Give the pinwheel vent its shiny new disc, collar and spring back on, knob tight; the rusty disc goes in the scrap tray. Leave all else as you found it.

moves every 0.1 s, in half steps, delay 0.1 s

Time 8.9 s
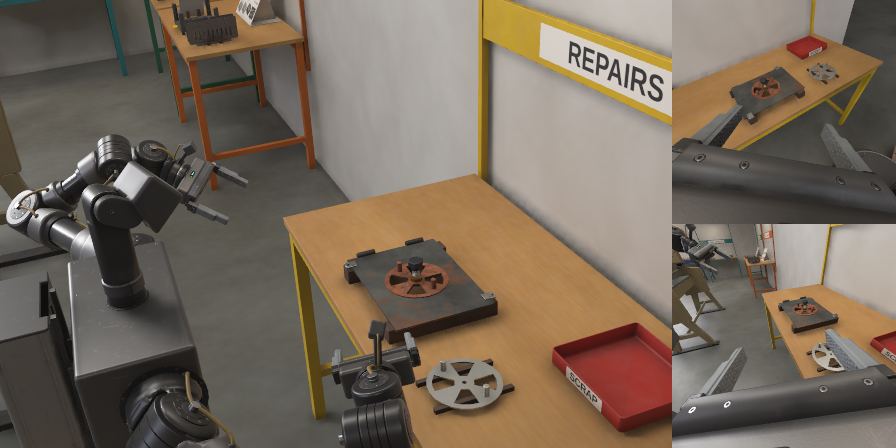C529 R496708509497527596598484507110e496730396 L423700639586549487469530410110e309696632

hold
R500498500 L500498500
R500490500e500492500 L500492500e500492500
R500482500e500482500 L500482500e500482500
R500472500e499472498 L500472500e500470500
R500464500e499464498 L500464500e500462500
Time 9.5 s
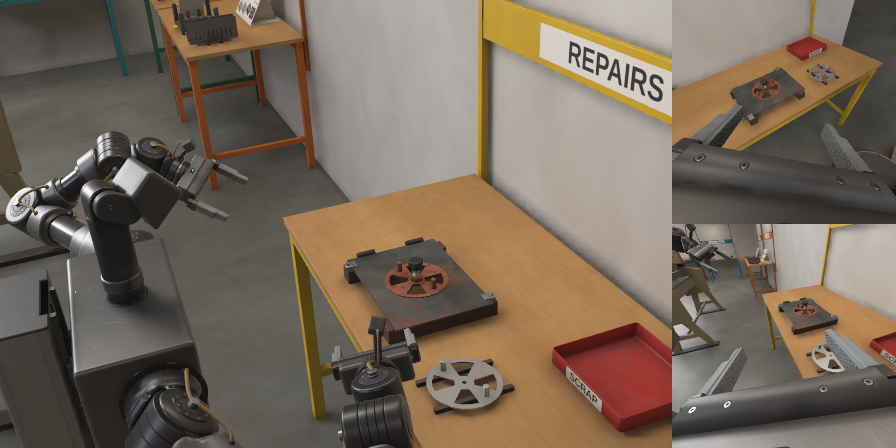C529 R496705509497527596598484508110e496726396 L423696639586549487469530410110e309692632

R500454500e500456500 L500454500e500456500
R500448500e503450500 L500448500e500452500
R500444500e506446501 L500444500e501450502
R500448500e503450500 L500448500e501454502
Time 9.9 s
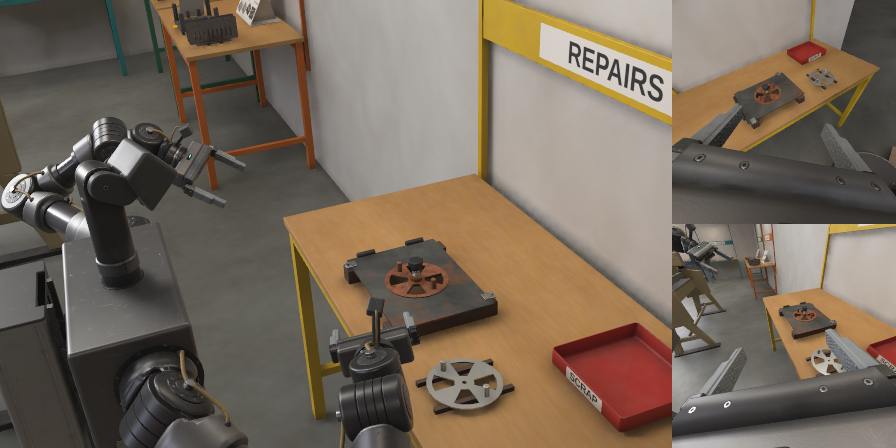C529 R496694509497527596598484507110e496716396 L423686639586549487469531410110e309683632

R500452500e500454500 L500450500e501454502
R499456498e497456500 L499454498e499454498
R499450498e500452500 L499452498e499452498
R500452500e500452500 L500452500e500452500
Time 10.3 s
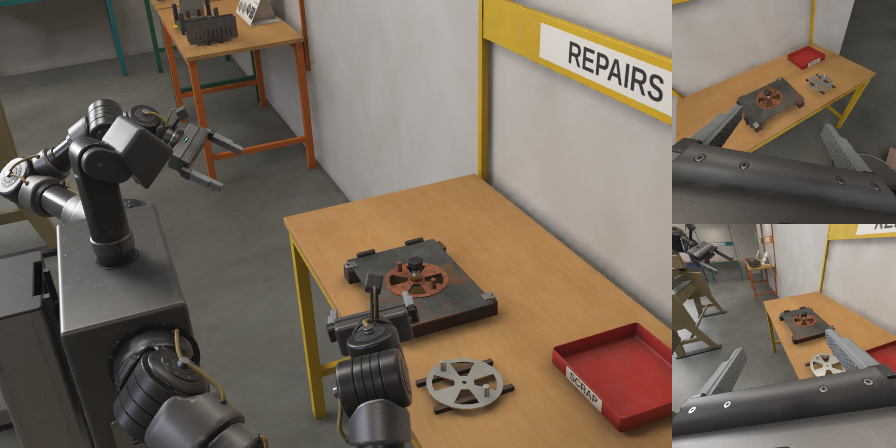C529 R496685509497527596598484507110e496707396 L423676639586549487469530410110e309673632

R500450500e500450500 L500450500e500450500
R500452500e500452500 L500452500e500450500
R500454500e499454498 L500454500e499454498
R500454500e500454500 L500454500e500454500
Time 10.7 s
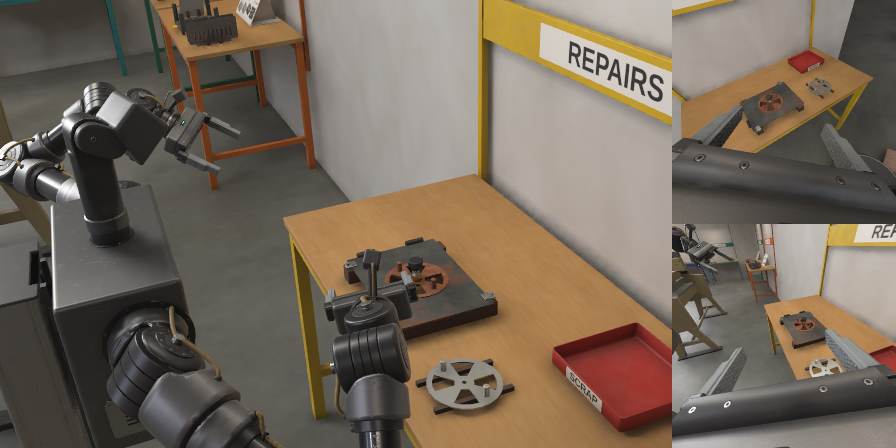C529 R496675509497527596598484507110e496697396 L423667639586549487469530410110e309664632

R500452500e500452500 L500452500e500454500
R500452500e500452500 L500452500e500452500
R500452500e500452500 L500452500e500452500
R500452500e500454500 L500452500e500452500
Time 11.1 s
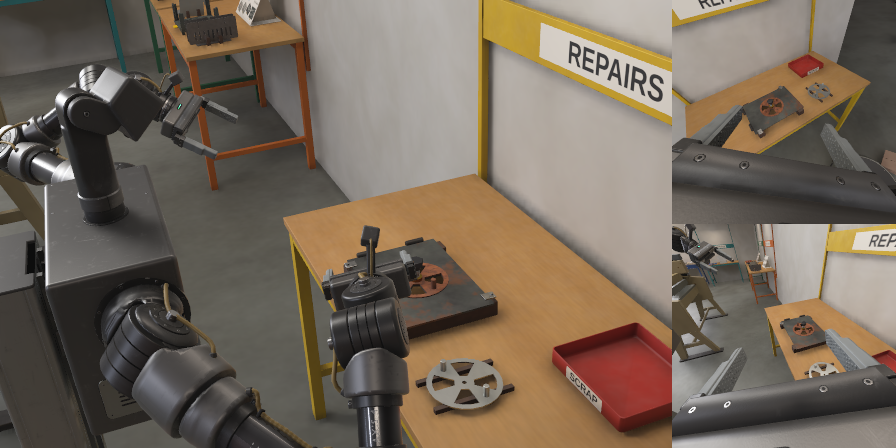C529 R496665509497527596598484507110e496687396 L423657639586549487469530410110e309654632

R500452500e500452500 L500452500e500452500
R500454500e499454498 L500454500e500454500
R500454500e499454498 L500454500e500454500
R500452500e500454500 L500452500e500452500
